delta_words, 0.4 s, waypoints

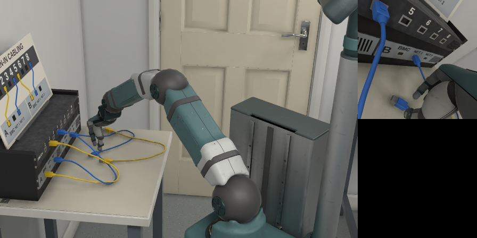R -270 909 1641, 0 100 0, -55 0 83, 11, tips 15 29 124, 15 66 126, 6 43 74. Base. Camera 949, 1 44 90, 100 -1 0

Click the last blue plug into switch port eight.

R left 10 down 24 near 4 ccw 1t501498500i500500500m500500499 B500500500
